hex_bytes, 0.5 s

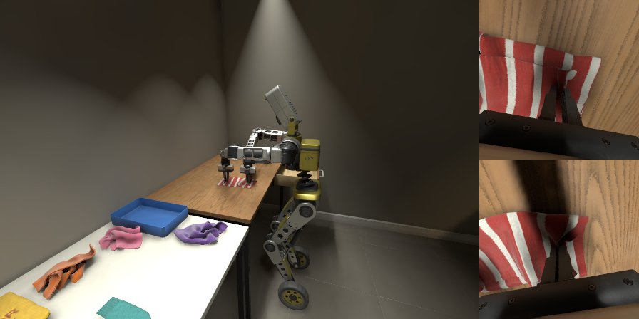R 46 590 1352, 0 100 0, 96 0 -30, 2. L -117 590 1402, 0 100 0, -96 0 29, 11. Base. Camera 1430, -1 29 96, 100 3 0

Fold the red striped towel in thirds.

8027FE827800800800FFD80180181B800800800F24800800800
